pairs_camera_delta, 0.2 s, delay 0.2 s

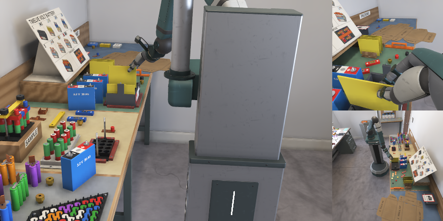R -153 -179 1638, -71 62 33, 11 -37 92, 0, tips 15 41 125, 21 53 126, 4 55 125. Base. Camera 1431, 4 -93 -37

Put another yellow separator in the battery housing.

position x=+0 y=+9 z=+4 rotation rx=+0.1 ry=-0.1 rz=+0.1 thumb thumb_x=+3 thumb_y=+19 thumb_z=-7 index index_x=-1 index_y=-14 index_z=-6 middle middle_x=+0 middle_y=-6 middle_z=-3 | base forward=+0 left=+0 turn_left=+0.0
